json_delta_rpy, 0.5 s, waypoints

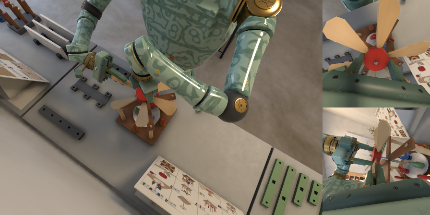R 402 -59 250, -3 99 -14, 49 -11 -86, 4. L 398 42 258, 0 0 -100, 50 86 0, 67. Base. Camera 642 237 832, -36 -18 -92, -54 84 5

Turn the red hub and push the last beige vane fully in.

{"right": {"position": {"x": -1.2, "y": 3.9, "z": 3.7}, "rotation": {"roll": -2.8, "pitch": -0.4, "yaw": -1.4}, "grip": 0.00}, "left": {"position": {"x": -0.1, "y": -0.6, "z": -0.4}, "rotation": {"roll": -0.5, "pitch": 0.1, "yaw": 0.0}, "grip": 0.52}, "base": {"forward": 0.2, "left": -0.4, "turn_left": 0.0}}
